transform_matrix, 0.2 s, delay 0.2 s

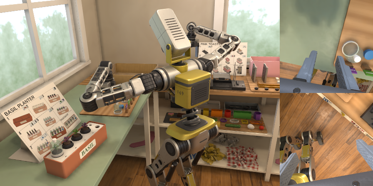R 281 -350 1117, 0 0 -100, 0 -100 0, 110. L 334 296 969, 0 0 -100, 65 -76 0, 36. Base. Camera -924 927 1583, 76 -52 -39, -58 -81 -6
right matrix: 1.000 0.000 0.001 0.281 0.000 -1.000 0.001 -0.350 0.001 -0.001 -1.000 1.117; gripper: 0.110
left matrix: 0.763 0.647 -0.003 0.334 0.647 -0.763 0.004 0.296 0.001 -0.005 -1.000 0.969; gripper: 0.036
base: 0.000 0.000 0.000

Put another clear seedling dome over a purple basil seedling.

right matrix: 1.000 0.000 0.001 0.281 0.000 -1.000 0.002 -0.350 0.001 -0.002 -1.000 1.116
left matrix: 0.748 0.663 -0.001 0.376 0.663 -0.748 0.001 0.227 0.000 -0.002 -1.000 0.942
